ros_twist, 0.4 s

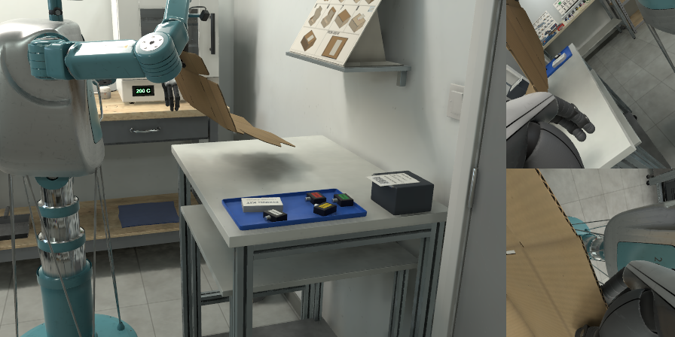R 396 -93 1253, 44 57 -69, -79 -11 -60, 0, tips 13 38 124, 22 51 125, 2 49 125. L 386 278 1054, 0 0 -100, -17 99 0, 72, tips 15 -3 125, 21 -90 125, 4 -90 125. Base. Camera 228 -1705 1442, 22 93 -30, 97 -23 1

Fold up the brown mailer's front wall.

right_twist: {linear: {x: 0.000, y: 0.000, z: 0.000}, angular: {x: 0.00, y: 0.00, z: 0.00}}
right_gripper: {position: 0.000}
right_thumb: {thumb_x: 0.000, thumb_y: 0.000, thumb_z: 0.000}
right_index: {index_x: 0.000, index_y: 0.000, index_z: 0.000}
right_middle: {middle_x: 0.000, middle_y: 0.000, middle_z: 0.000}
left_twist: {linear: {x: 0.000, y: 0.000, z: 0.000}, angular: {x: 0.00, y: 0.00, z: 0.00}}
left_gripper: {position: 0.071}
left_thumb: {thumb_x: 0.000, thumb_y: 0.000, thumb_z: 0.000}
left_index: {index_x: 0.000, index_y: 0.000, index_z: 0.000}
left_middle: {middle_x: 0.000, middle_y: 0.000, middle_z: 0.000}
cmd_vel: {linear: {x: 0.001, y: -0.001}, angular: {z: 0.002}}
